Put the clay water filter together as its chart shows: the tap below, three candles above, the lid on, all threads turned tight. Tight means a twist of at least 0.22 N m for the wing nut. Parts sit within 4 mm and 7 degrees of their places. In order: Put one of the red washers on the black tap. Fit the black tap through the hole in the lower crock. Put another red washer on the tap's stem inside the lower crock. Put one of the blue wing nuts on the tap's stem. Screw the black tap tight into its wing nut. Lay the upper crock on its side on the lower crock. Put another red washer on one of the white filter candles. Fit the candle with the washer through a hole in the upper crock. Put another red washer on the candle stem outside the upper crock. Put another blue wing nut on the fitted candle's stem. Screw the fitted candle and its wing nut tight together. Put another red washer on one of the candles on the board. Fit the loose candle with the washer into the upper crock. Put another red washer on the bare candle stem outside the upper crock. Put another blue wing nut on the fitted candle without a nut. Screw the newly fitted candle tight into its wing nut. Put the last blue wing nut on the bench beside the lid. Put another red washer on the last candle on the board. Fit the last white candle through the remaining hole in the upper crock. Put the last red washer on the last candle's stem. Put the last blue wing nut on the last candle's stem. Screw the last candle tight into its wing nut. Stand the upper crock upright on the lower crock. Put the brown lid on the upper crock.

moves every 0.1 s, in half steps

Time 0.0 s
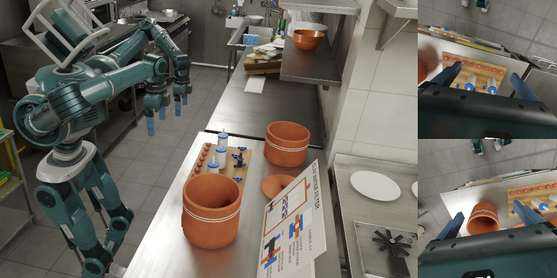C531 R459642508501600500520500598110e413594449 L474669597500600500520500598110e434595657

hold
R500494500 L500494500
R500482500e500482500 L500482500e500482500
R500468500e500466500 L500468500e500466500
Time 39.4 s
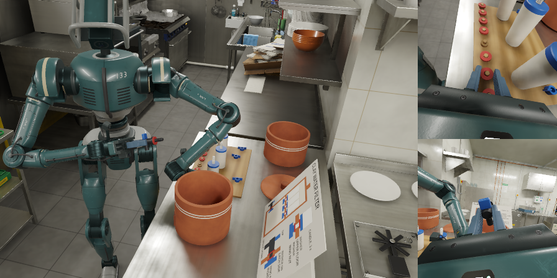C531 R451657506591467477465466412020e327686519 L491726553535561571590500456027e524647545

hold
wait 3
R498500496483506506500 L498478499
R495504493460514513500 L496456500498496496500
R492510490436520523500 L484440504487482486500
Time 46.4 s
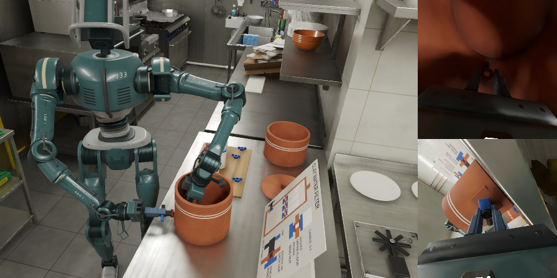C531 R468719484600499498502587550020e358672504 L482710483461592502497500400027e527628546

R512500500
R510500499
R500500500
hold
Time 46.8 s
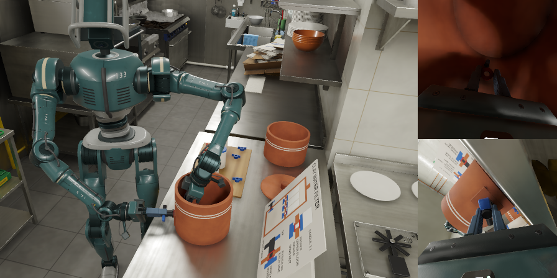C531 R469719484600499498501586550020e359672504 L482710483461592502497500400027e527628546

hold
hold
hold
hold
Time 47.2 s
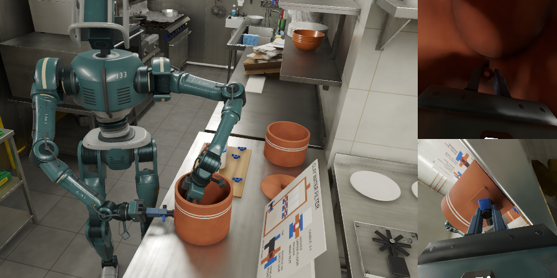C531 R469719483600499498501586550020e359672504 L482710483461592502497500400027e527628546

R493498500
R487498502
R490500501
hold
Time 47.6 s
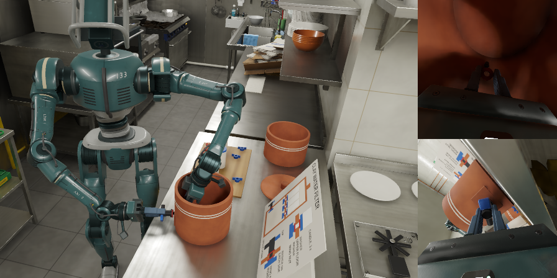C531 R467719484600499498501587550020e357672504 L482710483461592502497500400027e527628546

R499500502
hold
hold
hold
L499512502
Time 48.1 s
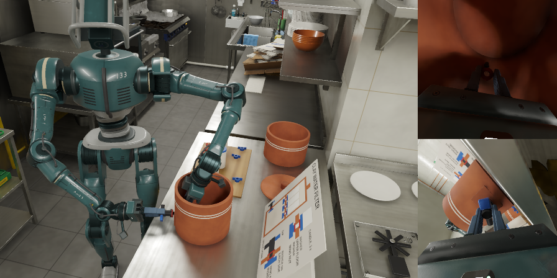C531 R467719484600499498502586550020e357672504 L482710483461592502497500400027e527628546

L501526503
L501534503
L501532503
L501530503
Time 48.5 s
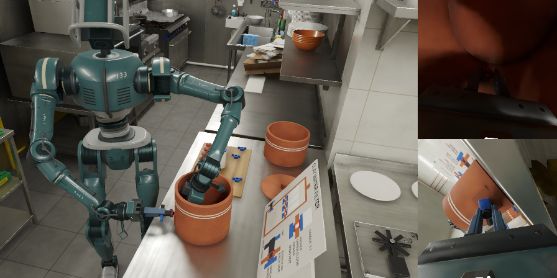C531 R467719484600499498502586550020e357672504 L482717483461592502497501400027e526630545

L499528502
L499518502
L500506500
hold
hold
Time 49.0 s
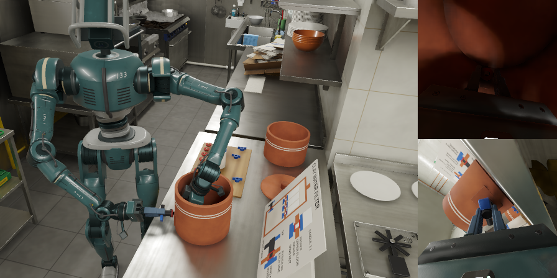C531 R467719484600499498502586550020e357672504 L482720483461592502497501400027e526632544

hold
R503500499 L498500499
R504500500 L496500500
R506500501 L496500500
R507498500 L493500500
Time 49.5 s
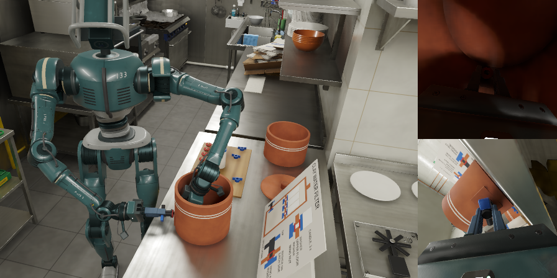C531 R468719484600499498501587550020e358672504 L481720483461592502497500400026e526632544

R507498500 L493500500
R500500500 L500500500
hold
R500500500
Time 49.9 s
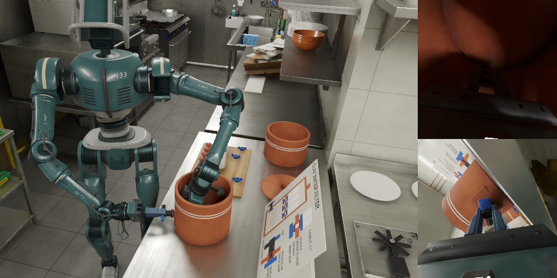C531 R468719484600499498502586550020e358672504 L481720483461592502497501400026e526632544

hold
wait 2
R496498500 L507494500
R494498499 L513488501498500499500
L509480501
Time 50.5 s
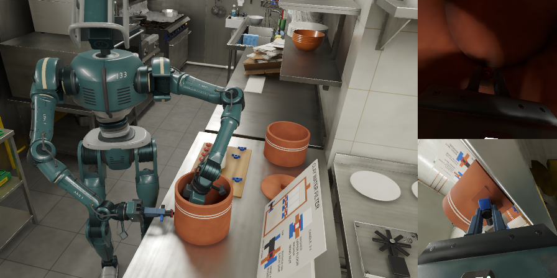C531 R467719483600499498501587550020e357672504 L483719483461592501497500400026e526632545

L500474500
R500500500 L496470500
L496470500
L496472500
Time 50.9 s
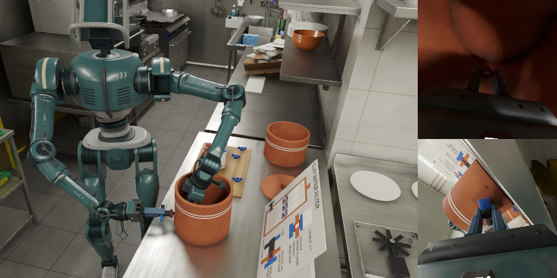C531 R467719483600499498501587550020e357672504 L482712483461592501497500400026e527629547

L496474500
L497484501
hold
hold
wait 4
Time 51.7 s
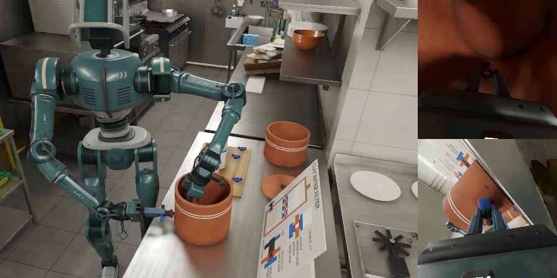C531 R467719483600499498501586550020e357672504 L482709483461592501497500400026e528628547

L501512498
L501526498
L501534498
L501534498
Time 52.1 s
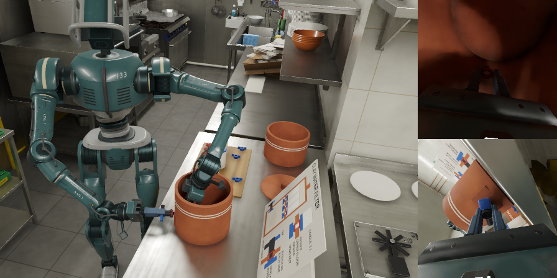C531 R467719483600499498501586550020e357672504 L482714483461592501497500400026e527630546

L500532500
L498528499
L498518499
L500506500
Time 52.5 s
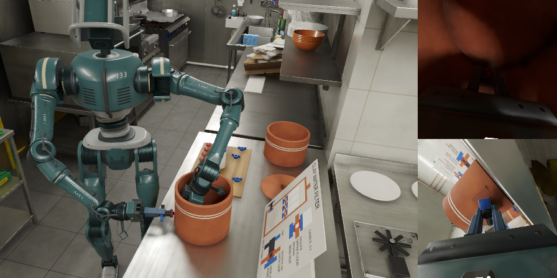C531 R467719483600499498501586550020e357672504 L482720483461592501497500400026e526633544

hold
hold
hold
R503500499 L497500501
R504500500 L495500501
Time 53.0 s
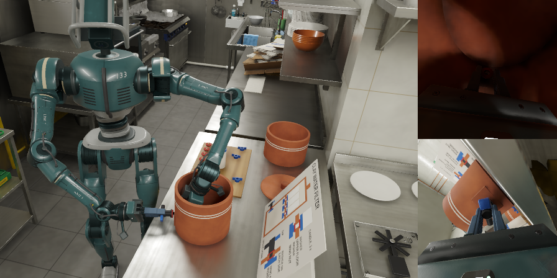C531 R467719483600499498501586550020e357672504 L481720483461592501497500400026e526633545

R506500501 L495500501
R507500500 L496500500
R507500500 L493500500
R500500500 L500500500
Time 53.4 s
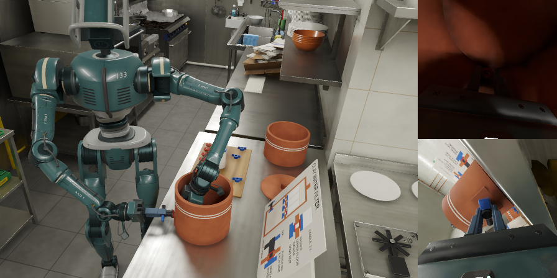C531 R468719483600499499501586550020e358672504 L481720483462592501497500400026e526632544

hold
hold
hold
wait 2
R496500500 L507494500
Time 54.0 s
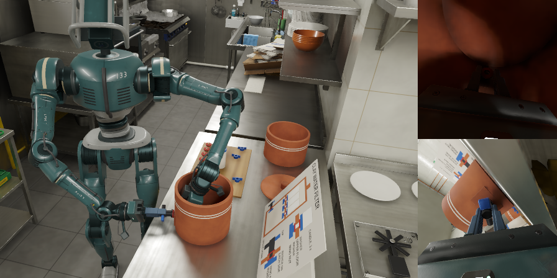C531 R468719484600499498501586550020e358672504 L481720483461592501497500400026e526633544

R493500500 L512488500
R493500500 L507480500
L500474500
R500500500 L496472500
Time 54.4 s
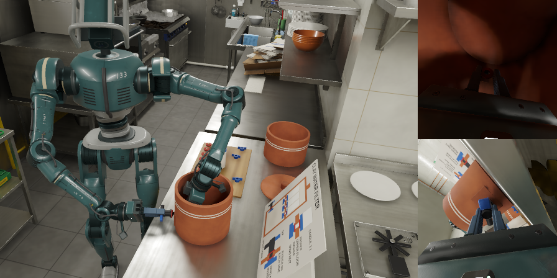C531 R467719483600499498501587550020e357672504 L483715483461592501497500400026e527631546

L496472500502500501500
L496472500
L496474500
L497484501
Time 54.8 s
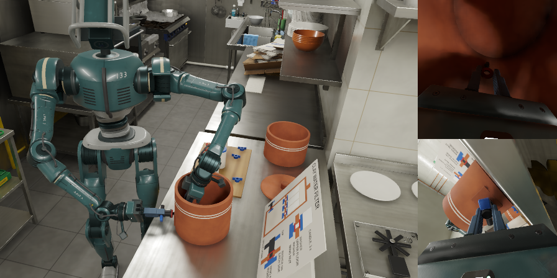C531 R467719483600499498501587550020e357672504 L482710483461592502497500400026e527629547

hold
L500500500
hold
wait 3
L500512500
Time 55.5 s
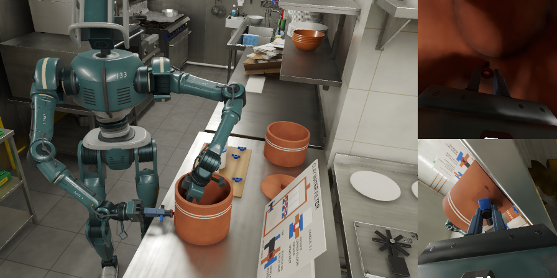C531 R467719484600499498501586550020e357672504 L482709483461592502497500400026e528629547

L501526498
L501534498
L501532498
L500530500
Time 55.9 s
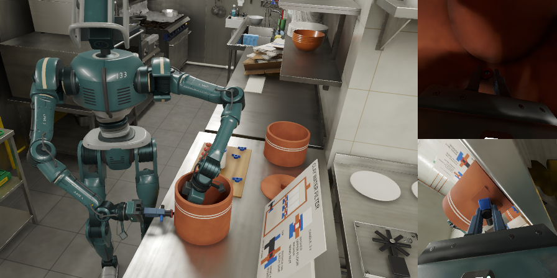C531 R467719483600499498501586550020e357672504 L482716482461592502497500400026e527631545

L498528499
L498518499
hold
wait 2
R503500499 L499500502
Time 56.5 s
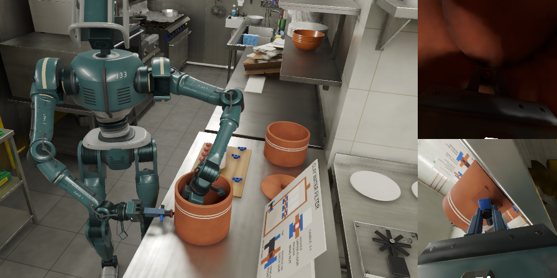C531 R467719483600499498501586550020e357672504 L481719482461592502497500400026e526633544

R504500500 L496500502
R506500501 L495500501
R505500499 L496500500
R505500499 L496500500
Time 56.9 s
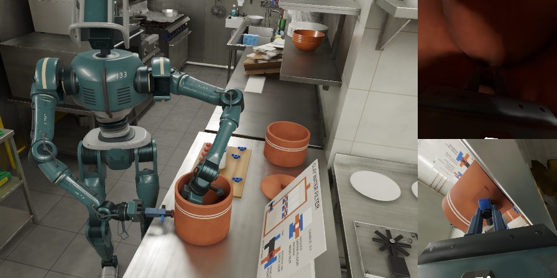C531 R468719483600499498501586550020e358672504 L481719483461592502497500400026e526633544

R506500501 L496500500
hold
hold
hold
L498500499498500499510
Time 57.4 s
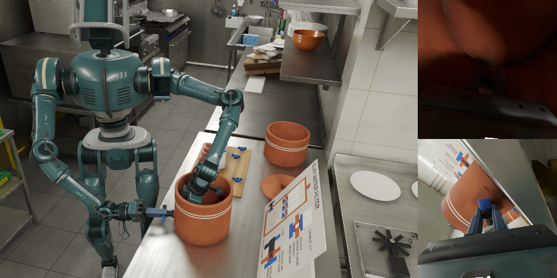C531 R469719483600499498502586550020e359672505 L480719483461592502497501400026e526633544

L498500499498500499509
hold
hold
hold
hold
